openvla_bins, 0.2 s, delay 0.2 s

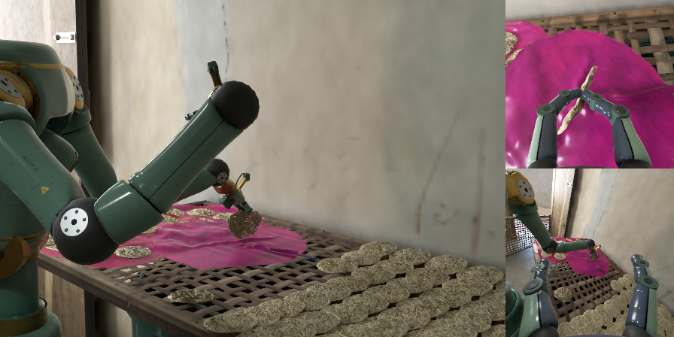R -56 -100 1006, -18 -10 98, 92 -37 13, 83, tips 0 -50 96, 0 49 97. L -11 114 1604, 45 60 66, 67 26 -70, 0, tips 0 -3 93, 0 -12 96. Camera 1240, 2 -99 -17

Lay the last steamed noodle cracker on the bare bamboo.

128 128 128 128 128 128 255 128 128 128 128 128 128 117 133 101 126 145 134 0 128 128 128 128 128 128
